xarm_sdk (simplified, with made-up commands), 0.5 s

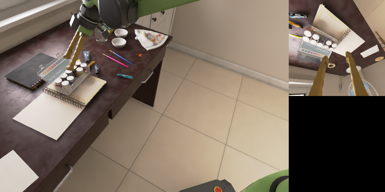R 704 592 181, -6 51 -86, -99 -12 0, 60. Camera 90 517 630, 63 -26 -74, -28 -95 9
arm.set_servo_cartesian([703.7, 591.5, 181.4, -179.7, 30.9, -83.2])
arm.set_gripper_position(534)

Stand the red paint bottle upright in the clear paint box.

finish()
